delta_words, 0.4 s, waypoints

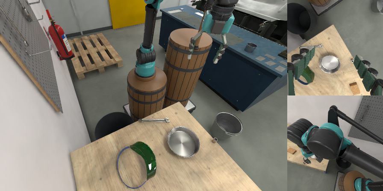R 245 310 482, 0 100 1, 97 0 -26, 89. Camera 659, 1 75 66, 100 -2 0

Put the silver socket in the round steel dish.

R right 32 down 66 near 56 ccw 32 close 15
